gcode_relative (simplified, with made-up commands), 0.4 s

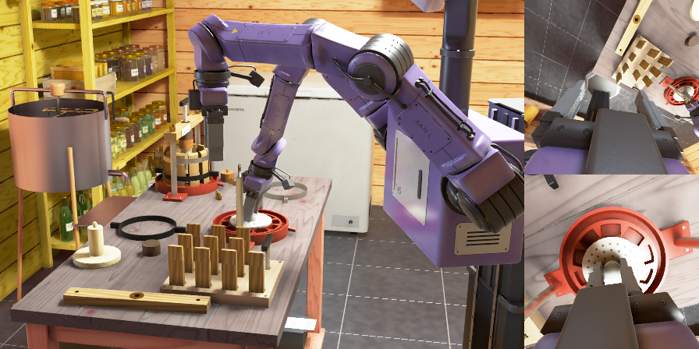R 389 -511 50, 22 -13 -97, -50 -87 0, 31. L 521 -33 364, 0 0 -100, 0 -100 0, 94. Base. Camera 623 1319 712, -14 -95 -28, -99 14 0

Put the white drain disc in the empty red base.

T1 G91 G1 X0.0 Y0.2 Z-3.1 A0.0 B0.0 C0.0 S24.8
